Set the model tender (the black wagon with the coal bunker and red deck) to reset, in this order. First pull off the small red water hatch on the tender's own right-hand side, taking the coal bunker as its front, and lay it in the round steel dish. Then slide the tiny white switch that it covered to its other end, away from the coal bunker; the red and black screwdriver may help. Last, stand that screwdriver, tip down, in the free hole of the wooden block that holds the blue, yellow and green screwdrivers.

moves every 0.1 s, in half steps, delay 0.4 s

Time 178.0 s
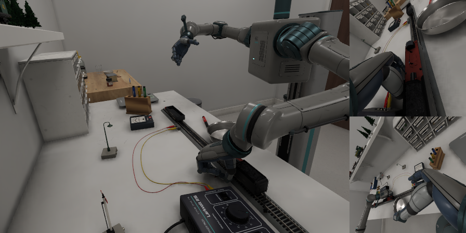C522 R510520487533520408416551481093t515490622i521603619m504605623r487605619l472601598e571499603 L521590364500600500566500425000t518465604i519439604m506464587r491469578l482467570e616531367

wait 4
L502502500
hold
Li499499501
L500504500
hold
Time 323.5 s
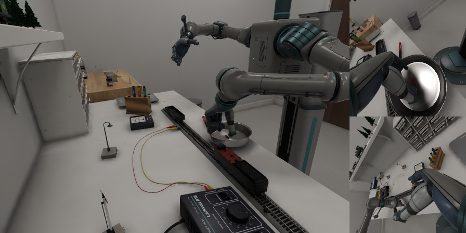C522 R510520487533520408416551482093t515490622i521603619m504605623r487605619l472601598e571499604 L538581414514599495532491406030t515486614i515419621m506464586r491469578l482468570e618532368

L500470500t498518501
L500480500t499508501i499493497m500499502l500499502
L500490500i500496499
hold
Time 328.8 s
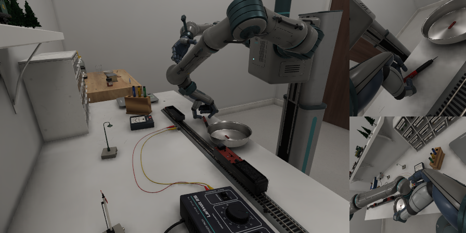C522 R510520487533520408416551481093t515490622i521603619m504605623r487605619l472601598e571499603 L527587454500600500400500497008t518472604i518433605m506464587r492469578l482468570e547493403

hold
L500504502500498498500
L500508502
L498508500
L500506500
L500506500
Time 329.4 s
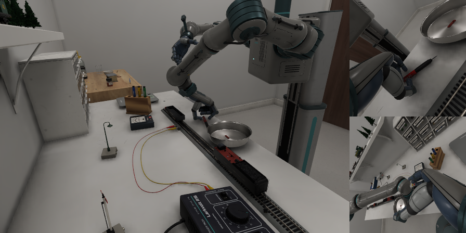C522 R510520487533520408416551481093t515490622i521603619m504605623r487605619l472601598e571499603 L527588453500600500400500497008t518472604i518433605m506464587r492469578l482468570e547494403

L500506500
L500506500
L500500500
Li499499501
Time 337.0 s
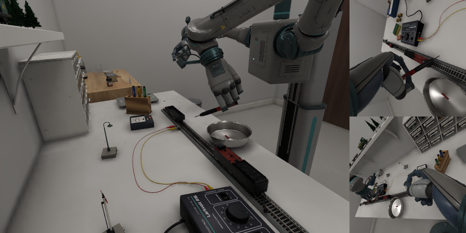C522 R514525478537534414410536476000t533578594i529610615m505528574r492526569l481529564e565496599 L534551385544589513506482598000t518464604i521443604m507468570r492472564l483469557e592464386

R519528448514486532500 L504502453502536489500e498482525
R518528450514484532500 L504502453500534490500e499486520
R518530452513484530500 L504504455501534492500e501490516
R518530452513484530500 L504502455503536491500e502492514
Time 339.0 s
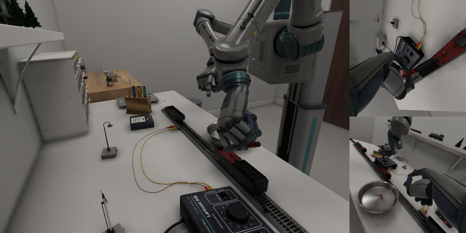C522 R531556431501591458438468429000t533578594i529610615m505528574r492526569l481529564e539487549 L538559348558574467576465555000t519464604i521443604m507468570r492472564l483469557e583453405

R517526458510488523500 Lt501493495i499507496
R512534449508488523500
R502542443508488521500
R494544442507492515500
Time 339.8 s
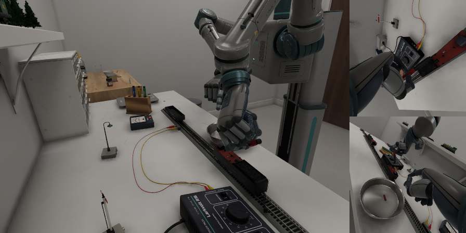C522 R534566417485593466456463418000t533578594i529610615m505528574r492526569l481529564e539489527 L538559348558574466576465555000t519463604i519443604m507468570r492472564l483469557e583453405

R486528468 L498516500
R493524471 L498514500
R498520476 L500510500
R501516484 L500508500
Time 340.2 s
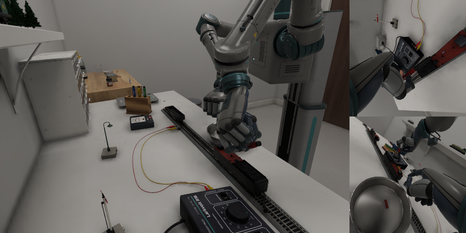C522 R530575406484593467458463417000t533578594i529610615m505528574r492526569l481529564e539497518 L538561348558574466576465555000t519463604i519443604m507468570r492472564l483469557e582454405

R504512489
R503508495
L500500500
hold
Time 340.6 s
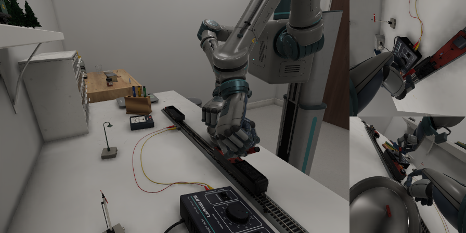C522 R529580400483593467458463417000t533578594i529610615m505528574r492526569l481529564e540502512 L538564348558574467576465555000t519463604i519443604m507468570r492472564l483469557e580455404

hold
L502500500
L504500501
L506500501
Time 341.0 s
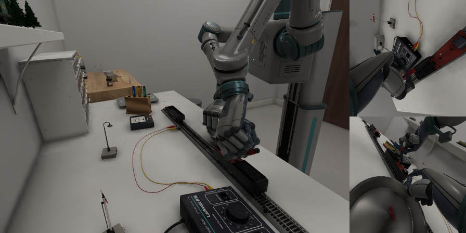C522 R529581399483593467458463417000t533578594i529610615m505528574r492526569l481529564e541503512 L538564348558574466576465555000t519463604i519443604m507468570r492472564l483469557e580455404

L506500501
L505502503
L505502503
L504502501
L502502500
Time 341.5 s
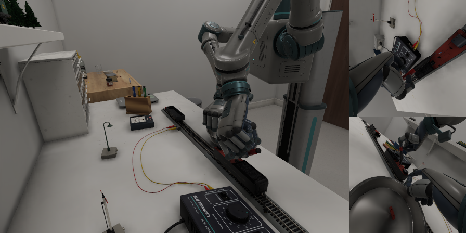C522 R529581399483593467458463417000t533578594i529610615m505528574r492526569l481529564e541503512 L539564348558574466576465555000t519463604i519443604m507468570r492472564l483469557e580454404

hold
hold
hold
L502500500
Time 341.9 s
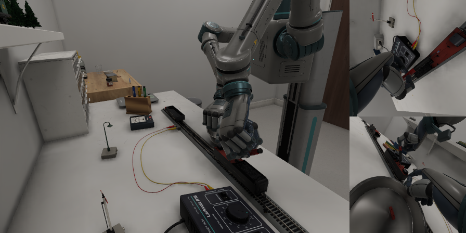C522 R529581399483593467458463418000t533578594i529610615m505528574r492526569l481529564e541503512 L539565348558574466576465555000t519463604i519443604m507468570r492472564l483469557e580454404

L502502500
L502504500
L502504500
hold
L500502500t499493495
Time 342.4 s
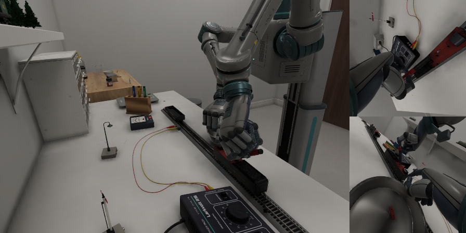C522 R529581399483593467458463418000t533578594i529610615m505528574r492526569l481529564e541503512 L540565348558574467576465555000t519463604i519443604m507468570r492472564l483469557e580454404

hold
hold
hold
hold
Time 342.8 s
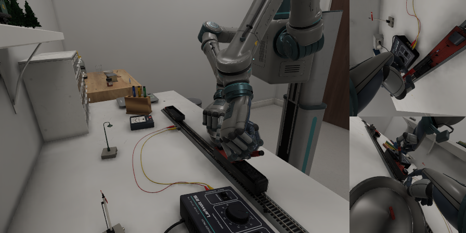C522 R529581399483593467458463418000t533578594i529610615m505528574r492526569l481529564e541503512 L540566348558574467576465555000t519463604i519443604m507468570r492472564l483469557e580455404

L502500500
hold
L502500500
L502500502
hold
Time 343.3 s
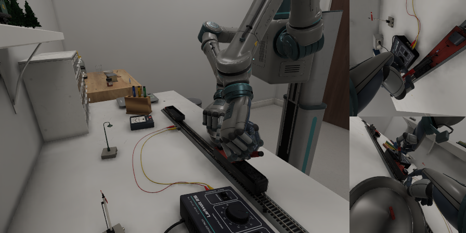C522 R529581399483593467458463418000t533578594i529610615m505528574r492526569l481529564e541503512 L540566348558574467576465555000t518463604i519442604m507468570r492472564l483469557e580455404

L500500502
L499500504
hold
L498500502
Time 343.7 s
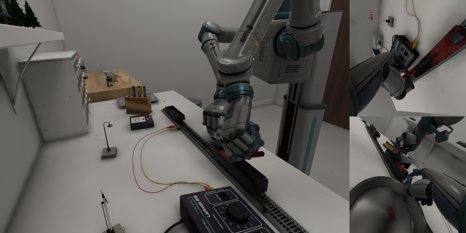C522 R529581399483593467458463417000t533578594i529610615m505528574r492526569l481529564e541503512 L540566348558574466576465555000t518463604i519442604m507468570r492472564l483469557e580454404

L498500502
L499500504
hold
L498500502
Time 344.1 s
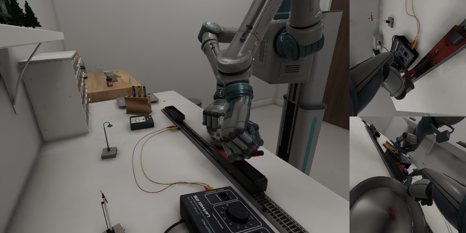C522 R529581399483593467458463418000t533578594i529610615m505528574r492526569l481529564e541503512 L540566349558574466576465555000t518463604i519442604m507468570r492472564l483469557e580454405

hold
L500502502
hold
L500500500
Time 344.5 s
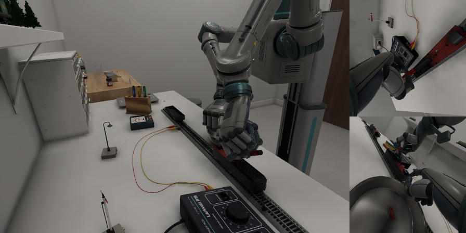C522 R529581399483593467458463418000t533578594i529610615m505528574r492526569l481529564e541503512 L540566350558574466576465555000t518463604i519442604m507468570r492472564l483469557e580454405

hold
L500498500
hold
L500496500
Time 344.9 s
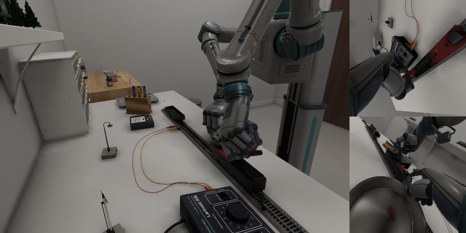C522 R529581399483593467458463418000t533578594i529610615m505528574r492526569l481529564e541503512 L540566350558574467576465555000t518463604i519442604m507468570r492472564l483469557e580454405

L498496498
hold
L498500498
L498500498
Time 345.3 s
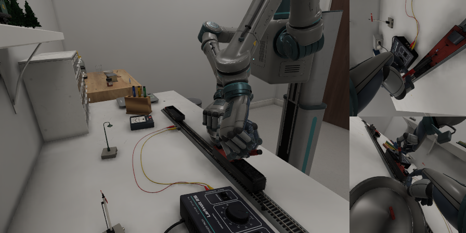C522 R529581399483593467458463418000t533578594i529610615m505528574r492526569l481529564e541503512 L540566350558574467576465555000t518463604i519442604m507468570r492472564l483469557e580454405

hold
hold
hold
L498498498
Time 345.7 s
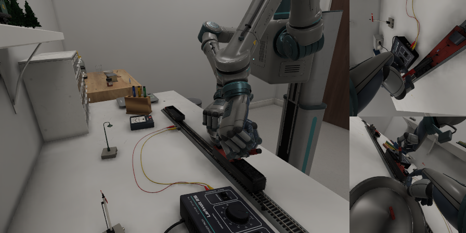C522 R529581399483593467458463418000t533578594i529610615m505528574r492526569l481529564e541503512 L539565349558574467576465555000t518463604i519442604m507468570r492472564l483469557e580454405

hold
L496500499
hold
L496500501
hold
L498500502
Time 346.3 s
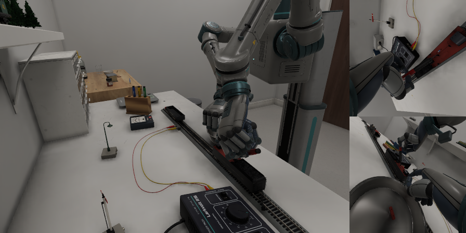C522 R529581399483593467458463418000t533578594i529610615m505528574r492526569l481529564e541503512 L539565349558574467576465555000t518463604i519442604m507468570r492472564l483469557e580454404

L498500502
L498500502
L498500502
L499500504
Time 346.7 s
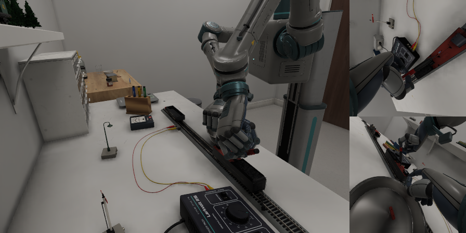C522 R529581399483593467458463418000t533578594i529610615m505528574r492526569l481529564e541503512 L538565349558574467576465555000t518463604i519442604m507468570r492472564l483469557e580455404

hold
L499500504
hold
hold
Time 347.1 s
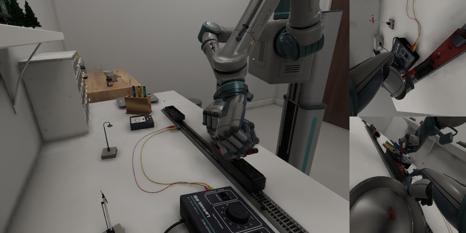C522 R529581399483593467458463417000t533578594i529610615m505528574r492526569l481529564e541503512 L538565350558574466576465555000t518463604i519442604m507468570r492472564l483469557e579455405

hold
hold
L498498502
L496496503
